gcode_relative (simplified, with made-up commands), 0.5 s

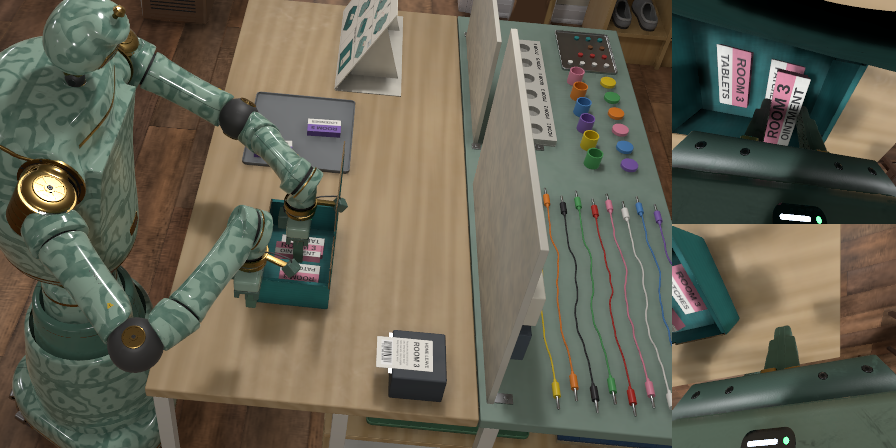R 449 -223 150, 1 0 -100, -1 -100 0, 0. L 527 -27 97, 1 -1 -100, -1 -100 1, 35. Base. Camera 611 -1272 1476, 0 70 -72, 100 7 6

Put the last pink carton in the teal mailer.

T2 G91 G1 X0.9 Y-0.2 Z-59.7 A0.0 B0.0 C0.0 S32.4
